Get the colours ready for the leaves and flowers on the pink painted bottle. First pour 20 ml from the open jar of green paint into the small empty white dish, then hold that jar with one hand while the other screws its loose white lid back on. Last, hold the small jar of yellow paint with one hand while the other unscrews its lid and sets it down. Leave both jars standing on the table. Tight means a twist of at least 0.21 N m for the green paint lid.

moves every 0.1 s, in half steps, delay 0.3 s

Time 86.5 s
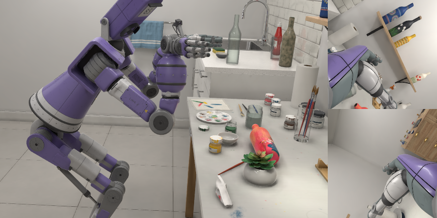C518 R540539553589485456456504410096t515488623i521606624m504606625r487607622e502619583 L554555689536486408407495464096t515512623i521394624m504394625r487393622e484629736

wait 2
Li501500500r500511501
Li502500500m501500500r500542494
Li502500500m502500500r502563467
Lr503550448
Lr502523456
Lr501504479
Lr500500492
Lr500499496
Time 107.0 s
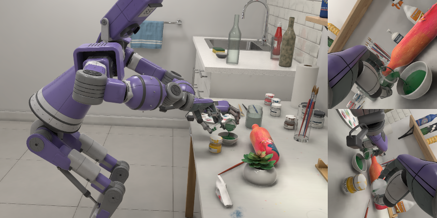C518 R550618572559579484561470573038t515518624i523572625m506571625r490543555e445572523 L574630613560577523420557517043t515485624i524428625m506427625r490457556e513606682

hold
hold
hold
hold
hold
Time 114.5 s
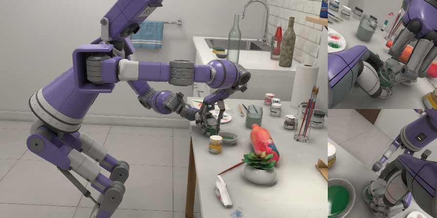C518 R555631620501600500400500493038t516518624i523572625m506571625r490543555e518574589 L555642621535547419408500460042t515485625i524429625m507428625r490457557e485638716

R500500500501516502500
R501502502500532500500
R500502500500550500500e494500469
R500500500500568500500
R500502500500586500500
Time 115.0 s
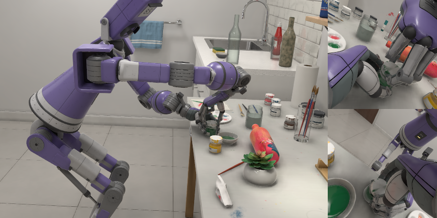C518 R554632620500600500400500501038t516518624i523572625m506571625r490543555e518575588 L555642621535547419408500460042t515485625i525429626m506428626r490457556e485638717

R500502500500598500500e473502410
R502502499500604500500
R503502500502604499500e453490401
R502502499500602497500
R502502499499602498500
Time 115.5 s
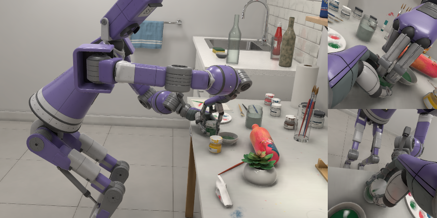C518 R554632620500600499427500568038t516518624i523571625m506571625r490543555e512575569 L555642621535547419408500460042t515485625i525429626m506428626r490457555e485638717

R502502499502604499500t503540486e445472427
R502502499502600499500
R502502499502590499500e464448465
R500502500499574498500
R500502500500568500500
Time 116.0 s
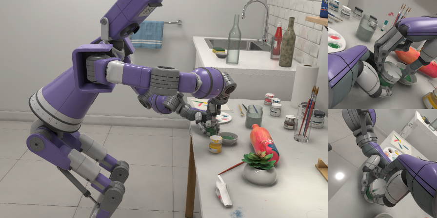C518 R555632620500600499514501599038t515518624i524572625m506571625r490543555e498569549 L555642621535547419408500460042t515485625i525429626m506428626r490457555e485638717

R499502498500564500500e491462502
R499502498500562500500e497496500
R500502500498564501500e502528493 Le501496502
R502502499498574501500e511542502 Le498492501
R503502498500592500500
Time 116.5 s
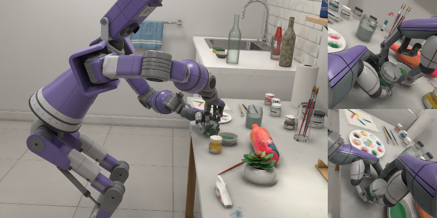C518 R555632620500600500572500569038t514518624i524571625m506571625r490543555e495559548 L555642621535547419408500460042t515485625i525429626m506428626r490457555e486639717

R502502499500602500500
R502500499500606500500e551500564
R502500499498604501500
R499502498498604501500e553500583
R499502498498604501500e545494583
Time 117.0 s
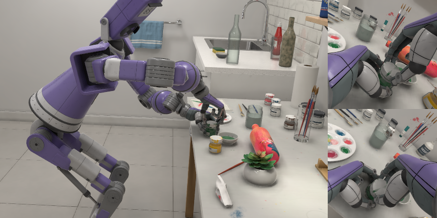C518 R555632620500600501600500498038t514518624i524571625m506571625r490543555e502565554 L555642621535547419408500460042t515485625i525429626m506428626r490457555e486638717

R499500498498606501500
R497500500497598502500e532510576
R497500500497590502500e524488575
R497500500498580501500t506540486e516474568
R497500500498570501500e509474556
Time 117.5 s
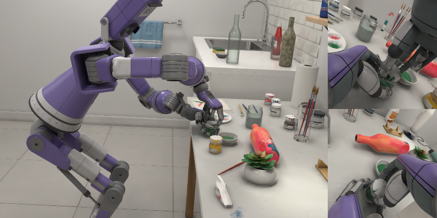C518 R555632620501600501555500417038t514518624i524571625m506571625r490543555e513565575 L555642621535547419408500460042t515485625i525429626m506428626r490457555e486638717

R497500500501558502500e508480544
R498500501501548502500t511540486i497478493
R498500501500542500500
R498500501500534500500t515540486
R498500501500522500500
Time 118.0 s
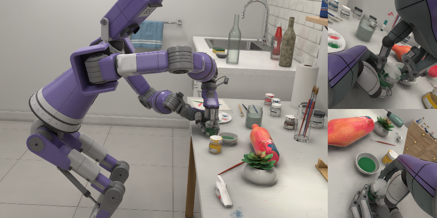C518 R555632619500600500494500400038t509519624i524571625m507572625r490543555e516560589 L555641621535547419408500461042t514485625i525430626m506428626r490457555e486638717

hold
R500500500501504502500t516540486i496478493
hold
Rt517540485
L503504500500496500500
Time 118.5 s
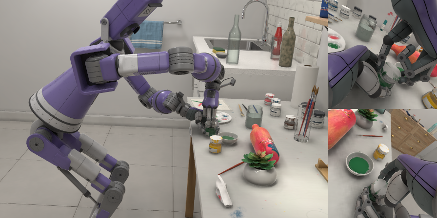C518 R555632619500600499474499403038t509519624i525571625m508572625r490543555e517562590 L555641621534547419408500461042t513485625i525430626m506428626r490457555e486638717

Rt518541485
Lt508454484m499525489
hold
hold
Rt518541485
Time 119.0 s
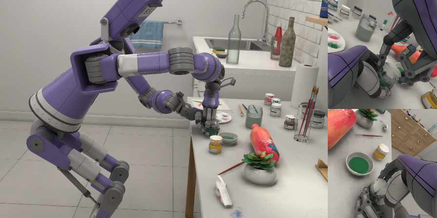C518 R555632619500600500474500403038t511518624i524571625m508572625r490543555e517562590 L555641621534547418408500461042t512485624i525429626m506427627r490457555e486638717

hold
Lt509454484
Rt519542484m498478491
hold
hold
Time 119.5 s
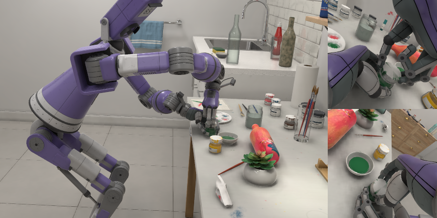C518 R555632619500600500475500403038t511518624i524571625m508572625r490543555e517562590 L555641621534547418408500461042t513485624i525429626m507427627r490457555e486637717

hold
hold
hold
Lt510454484i496524492
hold
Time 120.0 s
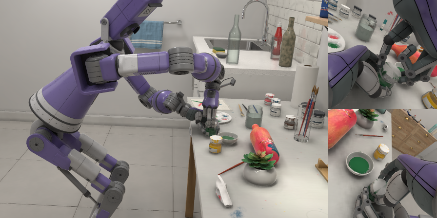C518 R555632619500600500475500403038t512518624i524571625m508572625r490543555e517562590 L555642621534547418408500462042t513485625i525429626m507427627r490457555e486637717

Rt514535489i497482495m498482493 Lt508462489i496519494m498521491
Rt507514498i498493499m499493498 Lt503485498i498508498m499508497
Rt500499500i500501500m500501500 Lt499500500i500499500m500499500
Rt501499500i500501500 Lt500501500
Rt501499500i500502500m500502500 Lt500501500i500498500m500498500
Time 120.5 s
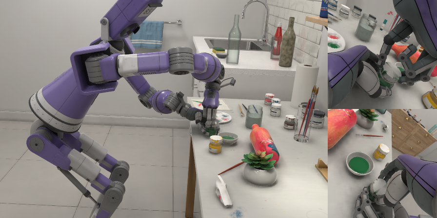C518 R555632619500600500475500403039t512518624i524571625m508572625r490543555e517562590 L555642621534547418408500462042t514485625i525429626m507427627r490457555e486637717

Rt501499500i500502500m500502500 Lt500501500i500498500m500498500
Rt502495500i500505500m500505500r500500501 Lt500503500i500494500m500495500r500501501
Rt503492500i500511500m499509500r500499505 Lt501506499i499490499m500492499r500501505
Rt503489500i500515500m499513500 Lt501508500i499487499m500489499r500501505
Rt502493500i499510500m499509500r500499505 Lt501504500i499491499r500501505
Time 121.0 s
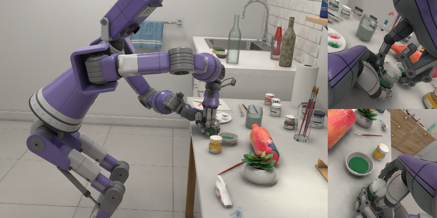C518 R555632619500600500473500404045t511515624i524574625m508575625r490543555e517562590 L555642621535547419408500460049t514488625i525426626m507424627r490457556e486638717

Rt501497500m499505500r500499505 Lm499496499r500501505
Rr500499505 Lr500501505
R500498500t500501500r500499504 L498498504t500499500
R500482500 L490492523
R500460500 L480482543
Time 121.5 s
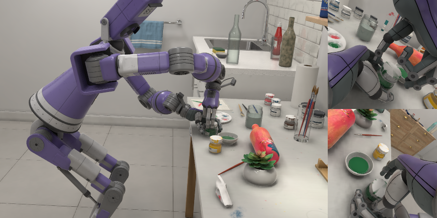C518 R555632619500600500473500404069t515504624i523588625m507588625r490541563e517562590 L555642621536547419408500460067t515495624i524412625m506413625r490459563e486638716

R500436487500504500500e488448494 L470462533500506500500e498484544
R500428470500508500500e480430490 L466444505500512500500e518476527
R500446440500514500500e477440470 L471440464500516500500e534480489
R499474413500520500500e477470447 L476444428500518500500e542486453
R500492397500524500500e481492434 L476462405500516500500e539494428
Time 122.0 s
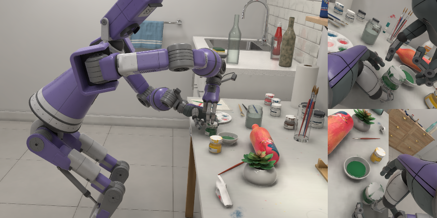C518 R555622617500600500471500404068t515505624i523588625m506588625r490540566e514552589 L550636627533547418407500462067t515494624i524412625m506413625r490459566e485635724

R501498394500524500500e481500434 L474486399500514500500e527500420
R500500397498524501500e479504438 L473510400e510510417
R499502403498522501500e480506447 L475528406500504500500e494516419
R499516428500516500500 L479534423e488516434
R499528458500510500500 L485528444e488512451
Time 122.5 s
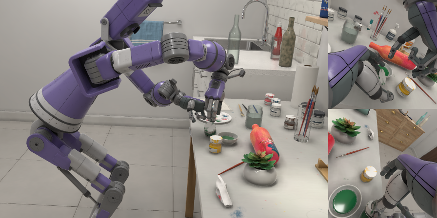C518 R554617593500600500453500412068t515505624i523588625m506588625r490540566e508549573 L543626606522547414403500475067t515494624i524412625m506413625r490459566e493634706

R500524480 L492516469
L497508490
hold
L500504503
R500500500
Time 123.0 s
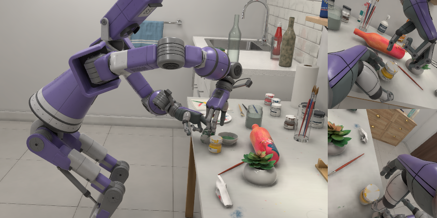C518 R554621579500600500444500417068t515505624i523588625m506588625r490540566e507552567 L538632590521547414403500476067t515494624i524412625m507413625r490459566e491637695

hold
Lm499500501
hold
Lm498500501
Lm498501500
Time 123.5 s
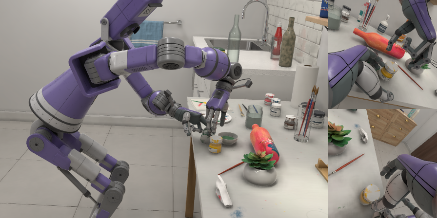C518 R554621579500600500444500417068t515505624i523588625m506588625r490540566e507552567 L538632590521547414403501476067t515494624i524412625m507412625r490459566e491637695

hold
hold
hold
Lm498500500
R500510500
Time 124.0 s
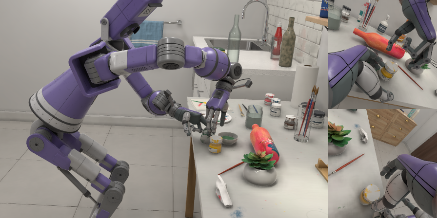C518 R554621579500600500444500417068t515505624i523588625m506588625r490540566e507552567 L538632590521547414403501476067t515494624i524412625m507413625r490459566e491637695

R501528502
R503540500
R503542500
R501536502499500498500
R500526503
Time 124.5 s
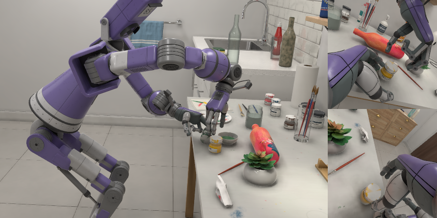C518 R554625580500600500444500417068t515505624i523588625m506588625r490540566e508554567 L538632590521547414403501476067t515494624i524412625m507413625r490459566e491637695

R501516502 Lm498500500
hold
hold
Lm498501500
hold
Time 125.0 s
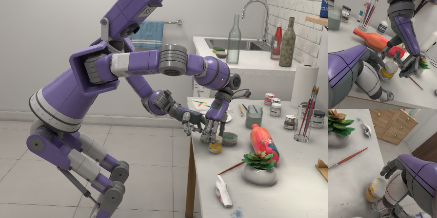C518 R554632580500600499443500418068t515505624i523588625m506588625r490540566e509558568 L538632590521547414403501476067t515494624i524412625m506412625r490459566e491637695

hold
hold
hold
hold
Rt500502500i500498500m500498500
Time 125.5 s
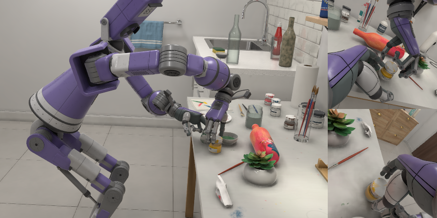C518 R554632580500600499444500417068t515505624i523588625m506588625r490540566e509558568 L538632590521547414403501476067t515494624i524412625m506413625r490459566e491637695

Rt500506500i500495500m500495500
Rm500495500
R500500500t500505500i500495500m500495500
Rt500505500i500495500m500495500
Ri500495500m500495500
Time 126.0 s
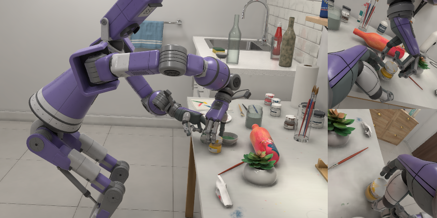C518 R554632580500600499444500417062t515509624i523585625m506585625r490540566e509558568 L538632590521547414403501476067t515494624i524412625m506413625r490459566e491637695

Rt500504500i500495500m500495500 Lm498500501
Rt500504500i500495500m500495500
Rt500504500i500495500m500495500
Rt500504500i500495500m500495500
Rt500499500i501500500m500499500
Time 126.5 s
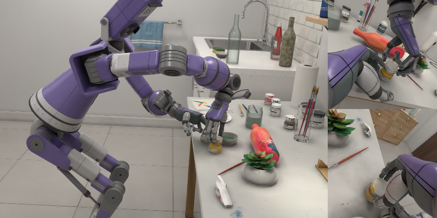C518 R554632580500600499444500417048t515515624i523578625m506577625r490540566e509558568 L538632590521547414403501476067t515494624i524412625m506412626r490459566e491637695

Rt501513498i500495499m500494498r500500499
Rt502528493i499488497m500488495r500500497 Lm498501500
Rt504541486i498480495m499481493
R499500498r500500497
R491492494t503539486i497479495m499479493r500500497 Lm499500499
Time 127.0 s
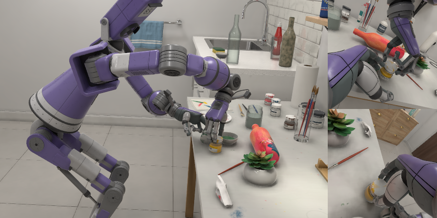C518 R554632580500600499444500417041t515518624i524574625m506574625r490540565e509558568 L538632590521547414403501476067t515494624i524412625m506412626r490459566e491637695

R482484486
R472486479r500500497
R466496475e476482468
R472508479t504539486i498478494r500501497
R480516483m501483494 Lm498501501
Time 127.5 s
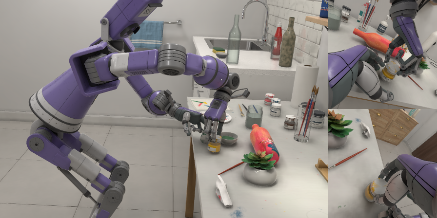C518 R552630578500600499444500417038t515520624i524573625m505572625r490540561e506556563 L538632590521547414403501476067t515494624i524412625m506413625r490459566e491637695

R487516490
Ri496477493m501488495r500501498
hold
hold
Lm499500500
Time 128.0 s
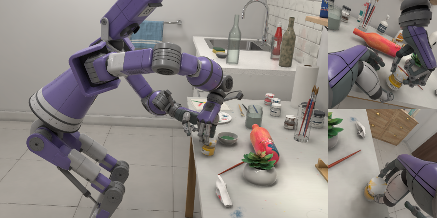C518 R546632574500600500444500417035t514521624i526574626m505568624r490541557e503555559 L538632590521547414403501476067t515494624i524412625m506413625r490459566e491637695

hold
hold
hold
Rt506539486r500501500
L503504500
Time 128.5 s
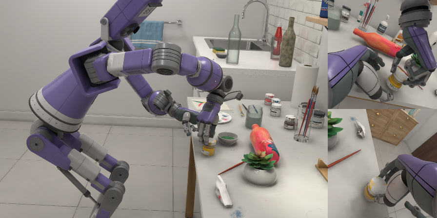C518 R546632574500600499444500417035t514521624i525574626m506568624r490542556e503555559 L538632590521547414403501476067t515494624i524412625m506413625r490459566e491637695

L513510490
L526516478
L531530464
L526540455e504494462
L521550454m498502500r501500502e509488466
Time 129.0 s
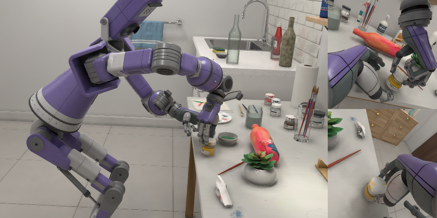C518 R546632574500600499444500417035t514521624i525574626m506568624r490543556e503555559 L540633589521547414403501476067t515494624i524412625m507412625r490459566e491636693

L522552456e513484470
Rt507539486i496476493m500488496 L519544466m496506500e512486479
L513532480m495507500e509490488
L511526494r499498502
Lm495503501r499498502
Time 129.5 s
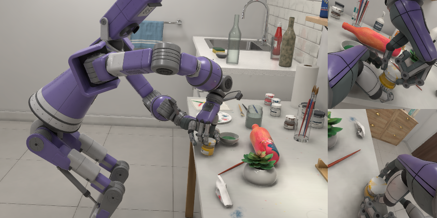C518 R545632574500600499444500417035t514521624i525574626m506568624r490543556e503555559 L544638576522548415403504476068t515494624i524412625m509410625r491461565e495632683

Lm496501500r500499500
L501500504495500504500m498500500
Lm499499500
Lm499498500
Lm501497500
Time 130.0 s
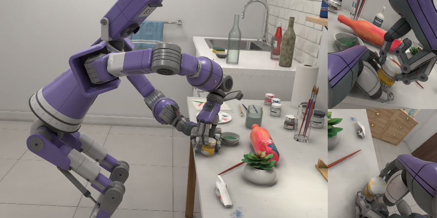C518 R546632574500600499444500417035t516521624i524575626m506568624r490543556e503555559 L546642575521548415403501476065t515494624i524412625m504416625r490459567e495631682

hold
L502502499m502497500
hold
L500500500
Lm501499500
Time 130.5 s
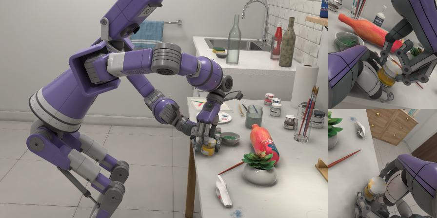C518 R546632574500600499444500417035t516521624i524575626m506568624r490543556e503555559 L546642575521547414403500476066t515494624i524412625m504413625r490459566e495631682

Rt504538485i497475492m500489496 Lt500499500i500502500m501501500
Lt500495500i500506500m501505500
hold
Lt500495500i500506500m500505500
Lt500495500i500506500m500505500
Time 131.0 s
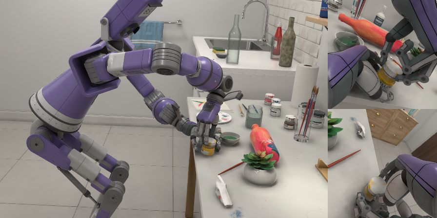C518 R546632574500600499444500417035t515521624i524575626m505568624r490543556e503555559 L546642575521547414403500476066t515494624i524413625m506412625r490459566e495631682

Lm500505500
Lt500496500i500505500m500505500
Lt500496500i499500500m500505500
Lt500496500m500505500
Lt500496500m500502500
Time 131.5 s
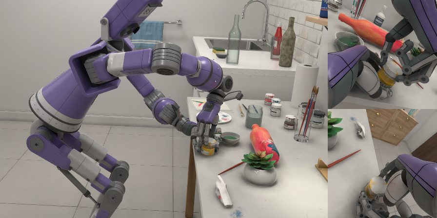C518 R546632574500600499444500417035t515522624i525575625m505569624r490543556e503555559 L546642575521547414403500476050t515486624i524422625m506421625r490459566e495631682

Lt501491499i500505500m500505499r500500499
Lt502476494i499513498m500512496r500500497
Lt504463488i499520496m499519493
R502502499500488500500 Lt504461487i498520496m499520493r500500497
R502502499500470500500 Lt504461486i498522495m499522493r500500497
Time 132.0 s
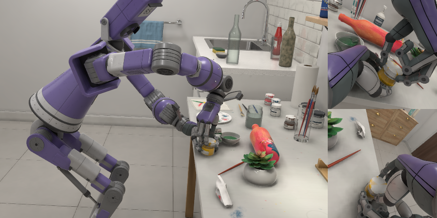C518 R546632574500600499444500417035t515522624i525575625m505569624r490543556e503555559 L546642575521547414403500476044t515482624i523422625m506424626r490459566e495631682

R502502499500456500500
R502502499500446500500e485504476 Lr500500497
R502502499500440500500t501537486i497473492m501490498e479514466 Lt501460485m500520493r500500497
R503504500500436500500e473516460
R501504502503428500500t494537486m502493499e465518454 Lt498460485m501518494r500499497
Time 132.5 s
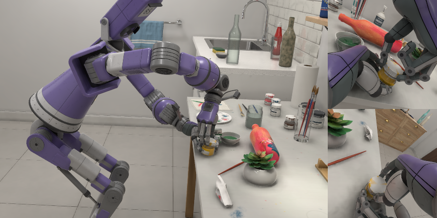C518 R546632574500600499464499407035t519522624i524576625m505568624r490543556e501554556 L546642575521547414403500476041t518481624i523424625m505426625r490459561e495631682

R504504502503418500500t491537486i499472492m502495499e456524445
R507504502502406499500t494534486i499471491m501498500e442530436 Lt495461486
R506506505502398499500t501531487i499466489m500496500e430542430 Li499524494m500519493r499499499
R506504508503388500500t508521491i500477494m499488495e415544431 Lt492464486i499526494m500521492
R505506506503388500500t506509497i501488498m499485493e411532442
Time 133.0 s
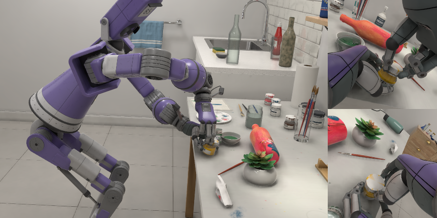C518 R545632573499600499527499404016t512536621i521573625m507560622r490543556e490560543 L547642576522547415403499474041t522479624i523421625m505426625r490458557e495632682

R502510509503390500500t506511496i500491498m499485493 Lt493465487
R503510510503398500500t506513494i500491498m498485493
R502512509503438500500t506516493i499491498m498485494 Lt501463486i499525495r500499500
Rt506517492m498485493
Rt503486508i502513506m501503502r500498507
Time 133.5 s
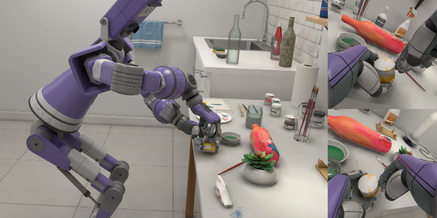C518 R546631573500600499595500469000t513550616i521551620m507556623r490543556e467568528 L546641577522547414403499475041t517478624i523421625m504424626r489457556e495631684

R499512508501498502500t503490507i503509506m502498502r500497510
R502502499500500500500t503492506m504500502r500498509 L502502499500500500500
Rt504498502i503508505m501496500
Rt503501501i503505504m500495499
hold
